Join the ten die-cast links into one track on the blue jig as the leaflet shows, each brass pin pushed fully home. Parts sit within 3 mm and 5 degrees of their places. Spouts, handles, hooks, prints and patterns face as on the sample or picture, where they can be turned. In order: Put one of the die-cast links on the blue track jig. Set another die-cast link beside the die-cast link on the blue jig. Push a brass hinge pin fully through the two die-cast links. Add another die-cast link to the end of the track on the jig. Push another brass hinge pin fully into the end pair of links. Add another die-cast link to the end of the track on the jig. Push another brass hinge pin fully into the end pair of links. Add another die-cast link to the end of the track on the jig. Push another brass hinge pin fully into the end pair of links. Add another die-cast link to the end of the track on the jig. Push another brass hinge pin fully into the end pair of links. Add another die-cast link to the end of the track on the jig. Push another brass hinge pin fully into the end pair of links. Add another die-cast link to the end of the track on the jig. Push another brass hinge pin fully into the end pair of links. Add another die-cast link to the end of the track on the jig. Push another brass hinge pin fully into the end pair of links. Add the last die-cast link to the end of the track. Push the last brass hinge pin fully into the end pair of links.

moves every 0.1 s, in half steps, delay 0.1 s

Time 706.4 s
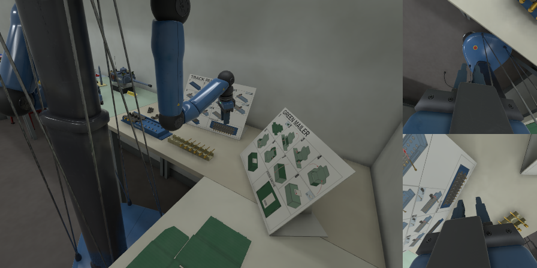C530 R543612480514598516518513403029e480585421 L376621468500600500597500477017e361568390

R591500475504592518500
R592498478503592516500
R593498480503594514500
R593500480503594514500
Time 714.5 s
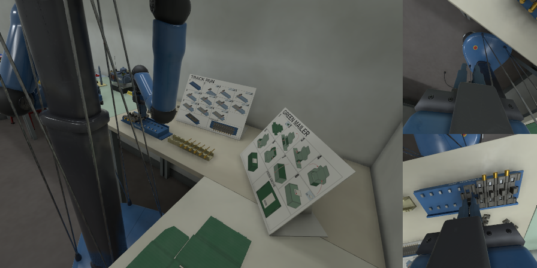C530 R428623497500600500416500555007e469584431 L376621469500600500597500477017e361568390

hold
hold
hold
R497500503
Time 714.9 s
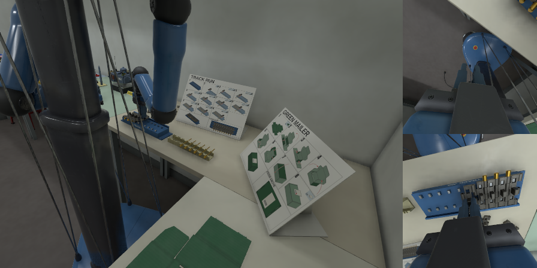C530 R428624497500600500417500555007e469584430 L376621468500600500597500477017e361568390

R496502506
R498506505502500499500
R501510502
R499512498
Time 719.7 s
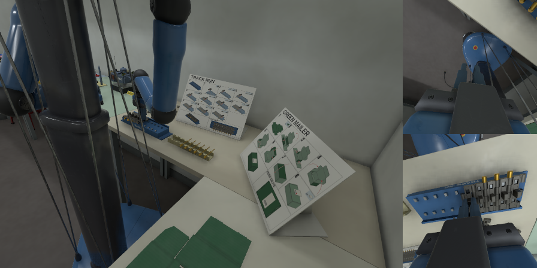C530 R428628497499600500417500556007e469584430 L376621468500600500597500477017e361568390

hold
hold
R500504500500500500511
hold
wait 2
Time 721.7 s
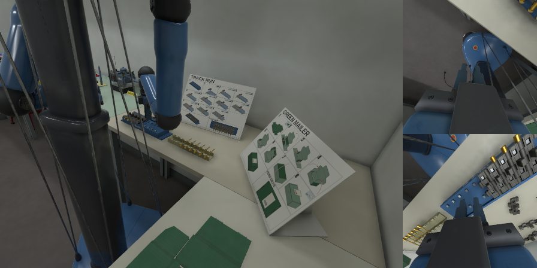C530 R440621486499600500463499593018e475585420 L376621468500600500597500477017e361568390

R564500440500592500500
R564500440497592499500
R561500438497590499500
R561500438500590500500
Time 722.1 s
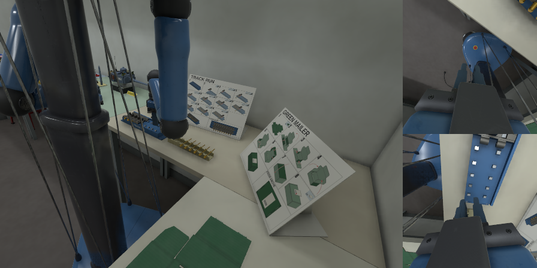C530 R454621472500600500532500595018e483584403 L376621468500600500597500477017e361568390

R563500438500592500500
R564500440499592498500
R564500440499592498500
R562500440499590498500
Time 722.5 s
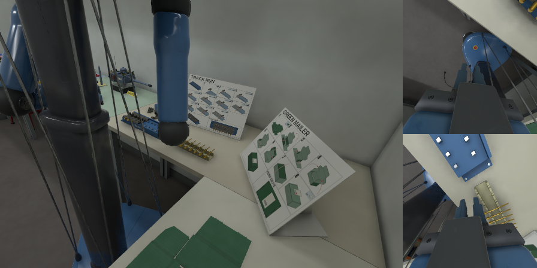C530 R468621458500600500586500551018e485578384 L376621468500600500597500477017e361568390

R560500441499588498500
R557500444500582500500
R542500458500562500500
R527500474499538498500
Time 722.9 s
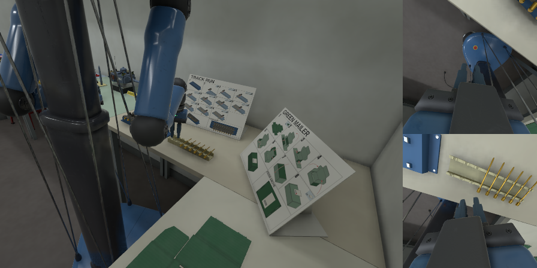C530 R481621445499600500599501489018e470570368 L376621468500600500597500477017e361568390

R513500489499518498500
hold
hold
hold
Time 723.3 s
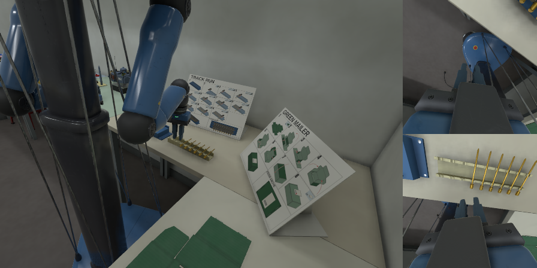C530 R483621443500600500597500477018e462567366 L376621469500600500597500477017e361568390

hold
B498501495
B494504485
B489507474
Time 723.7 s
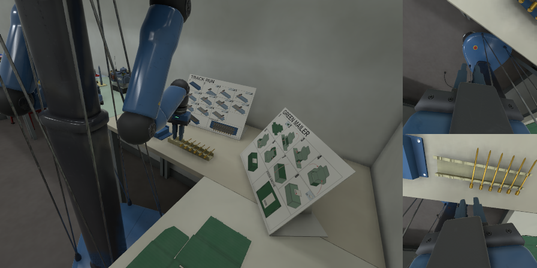C530 R483621442500600500597500476018e462567366 L377621469500600500597500476017e361568390

R499498496 B484510464
B480513455
B477516447
B475518439
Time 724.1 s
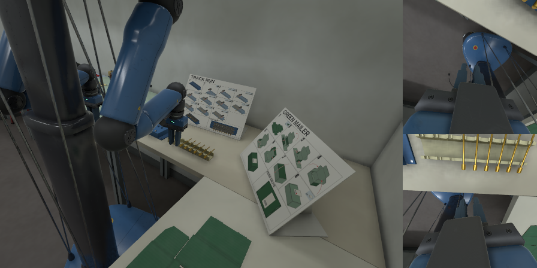C530 R480621428500600500593500464018e451567356 L377621467500600500594500465017e354568391

B472520433
B470521429
B469522425
B469523422
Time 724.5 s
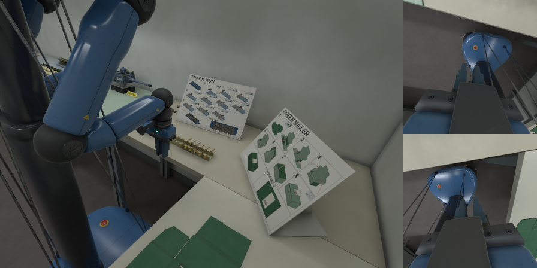C530 R470621405500600500584500446018e428567341 L378621465500600500584500446017e339568396

B468523422
B468522424
B470522426
B472521429
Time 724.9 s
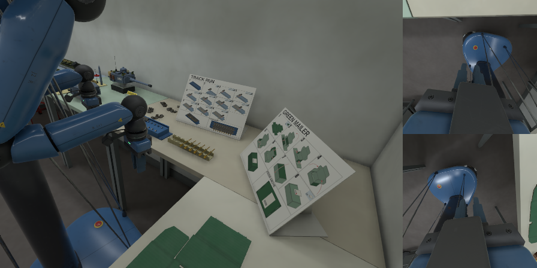C530 R453621382500600500569500427018e397567330 L378621462500600500569500427017e324568404

B473519435
B475517442
B479514449
B483512457
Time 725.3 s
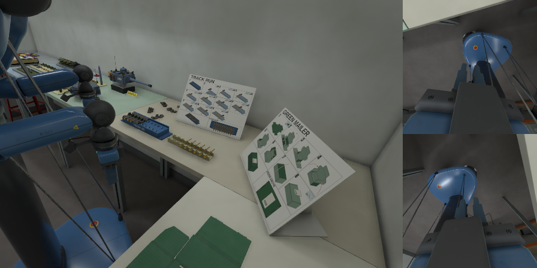C530 R436621367500600500553500415018e370567327 L378621460500600500553500415017e313568414

B486509466
B490506477
B495503488
hold
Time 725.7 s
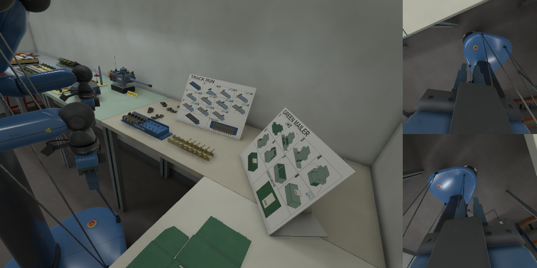C530 R427621361500600500545500411018e355567328 L378621460500600500545500411017e309568420

hold
L518500498503510499500 B500500500
L536502496505524498500
L560504495508544496500
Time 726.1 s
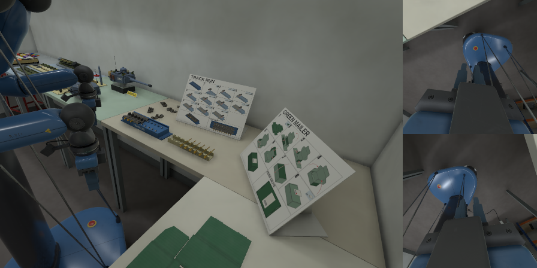C530 R427621361500600500545500411018e355567328 L381621459500600501540501408017e308568423

L584504491512560496500
L600504488514568497500
L605504488516572497500
L606504486518572498500
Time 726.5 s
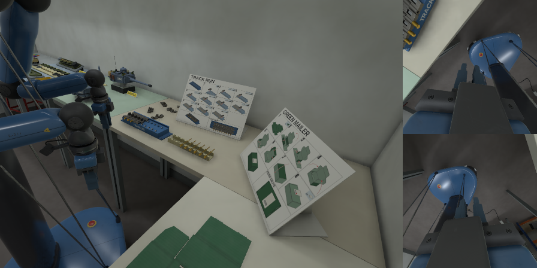C530 R427621361500600500545500411018e355567328 L400622457505599510494510401017e316576441

L606504486519572501500
L603502487520570503500
L600502488519570505500
L602504489521570506500
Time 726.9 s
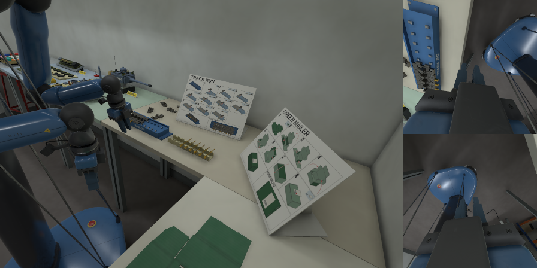C530 R427621361500600500545500411018e355567328 L423623454512597520443523421017e336583448

L605504488523570507500
L605502488524570509500
L603502487526568512500
L603502487527568512500
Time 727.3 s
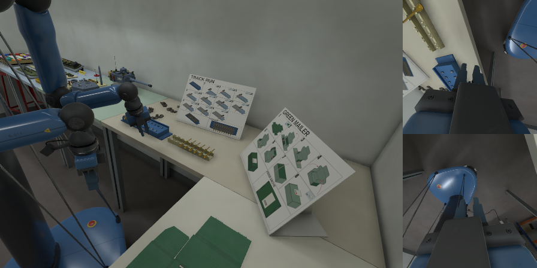C530 R427621361500600500545500411018e355567328 L446624452518594529410528466017e356585447

L603502487529568515500
L603504487528566517500
L600504488530564518500
L593506490528560517500
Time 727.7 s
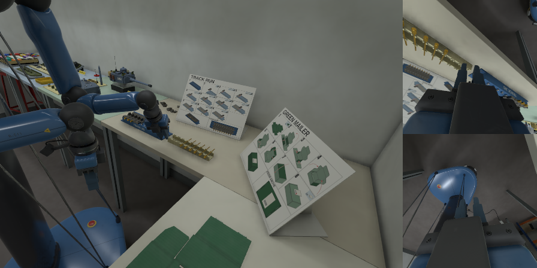C530 R427621361500600500545500411018e355567328 L469625449524589538404517521017e376583443

L583512490526552516500
L556518493517536511500
L529520496509520505500
L511514500
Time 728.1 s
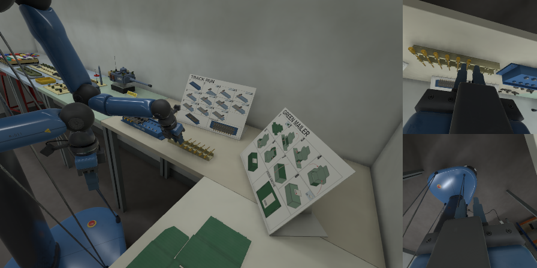C530 R427621361500600500545500411018e355567328 L485628447528585544415501553017e390578439

hold
L497500501500500500500
hold
hold
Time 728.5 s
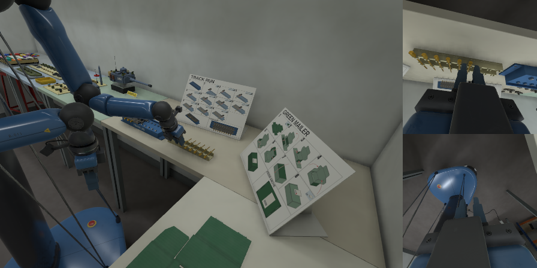C530 R427621361500600500545500411018e355567328 L486629447529585544416500555017e391577439

L498500499
L496500499
L496508499
L496516499501502498500
L496522499
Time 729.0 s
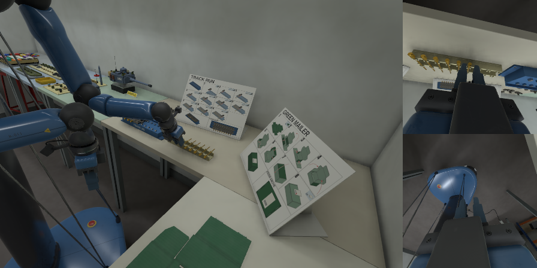C530 R427621361500600500545500411018e355567328 L485630447529585544416500555017e391577439

L498524499500500500500
L500520500
L500516500
L500510500
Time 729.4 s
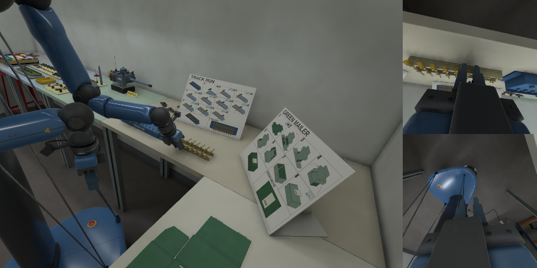C530 R427621361500600500545500411018e355567328 L485635446529585544417500555017e390578439

L500504500
hold
hold
L500500500500500500483
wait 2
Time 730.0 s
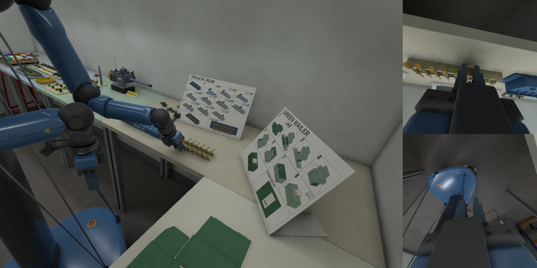C530 R427621361500600500545500411018e355567328 L485636446529585544417500555017e390578439

hold
hold
hold
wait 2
L497484501
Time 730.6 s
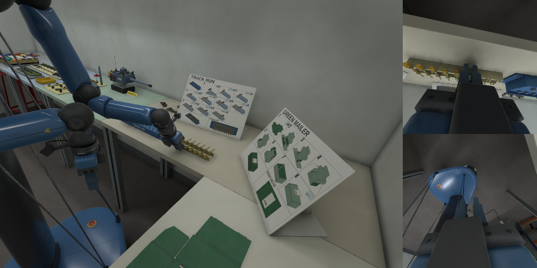C530 R427621361500600500545500411018e355567328 L485636446530585544417500555008e390578439

L497466501
L492450504
L481448506
L453466512
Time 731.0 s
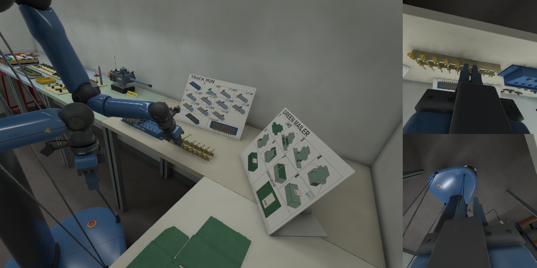C530 R427621361500600500545500411018e355567328 L484628447530585544417500555008e389578439

L425486519
L406496523
L398500526
L396502527
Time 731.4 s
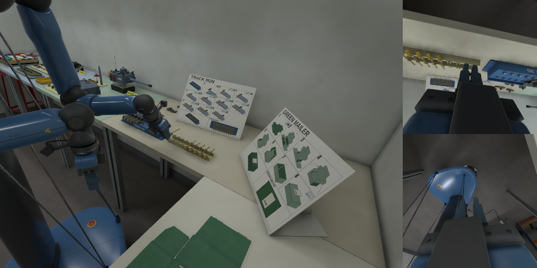C530 R427621361500600500545500411018e355567328 L466625451530585544417500555008e374583442

L396500527
L397500525
L397502525
L396502527
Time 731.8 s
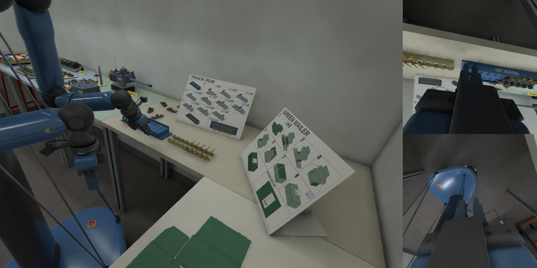C530 R427621361500600500545500411018e355567328 L443625457530585544417500555008e351585448

L396500527
L397500525
L398502526
L410512530
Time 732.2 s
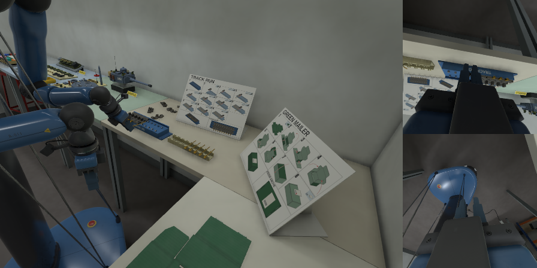C530 R427621361500600500545500411018e355567328 L420625463530585544417500555008e327581453

L425522534
L455524528
L480520518
L495512509
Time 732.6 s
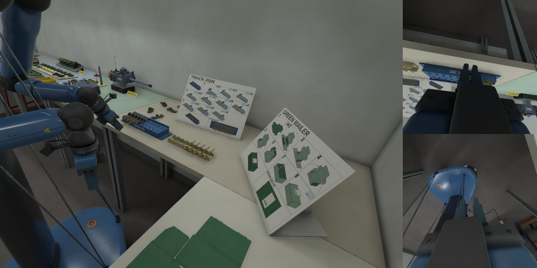C530 R427621361500600500545500411018e355567328 L406629469530585544417500555008e310573453

hold
hold
hold
L497510501504496500500
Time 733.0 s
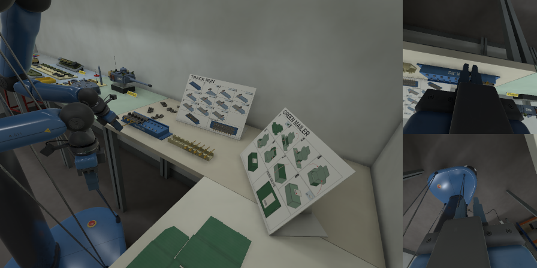C530 R427621361500600500545500411018e355567328 L406630470529585544417500555008e309573451

L499518502508494496500
L503514503
L504506506
L505500508
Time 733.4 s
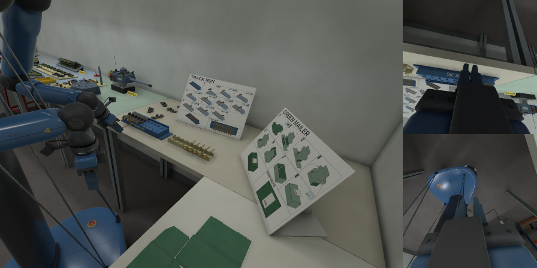C530 R427621361500600500545500411018e355567328 L406633470529583548415499553008e310573454

L507498511
L508498512
L508500514
L508500514
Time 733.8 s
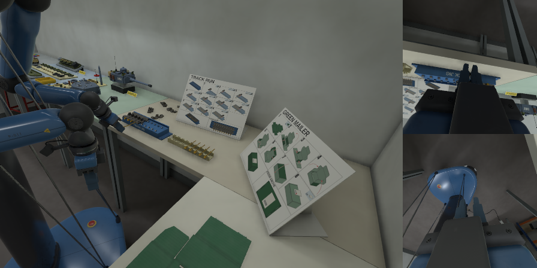C530 R427621361500600500545500411018e355567328 L407633472529583548415499553008e311574450

L508500512
L507500509
hold
hold
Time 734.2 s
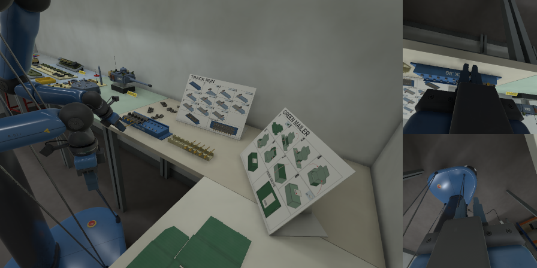C530 R427621361500600500545500411018e355567328 L408633474529583548415499553008e312574448

hold
L508500512
L514500520
L519500529
L523498534
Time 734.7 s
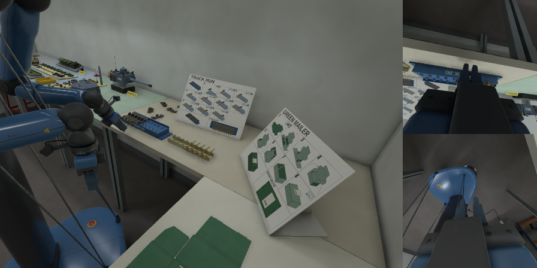C530 R427621361500600500545500411018e355567328 L409633475529583548415500553008e313575446

L526498538
L526500540
L526500540
L526498538
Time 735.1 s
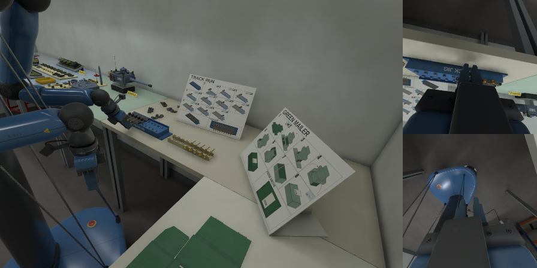C530 R427621361500600500545500411018e355567328 L414633482529583547415500553008e318577440

L522498532
L518500526
L511500517
hold
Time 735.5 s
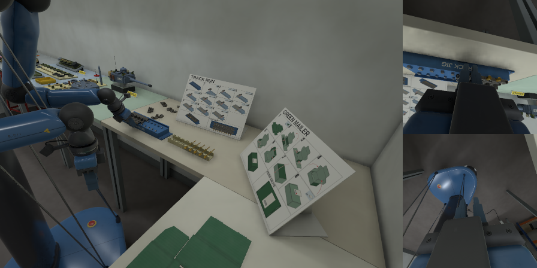C530 R427621361500600500545500411018e355567328 L417633488529583547415499553008e324579438

hold
hold
L504498506
L501500503503500499510
L502500501503500499509
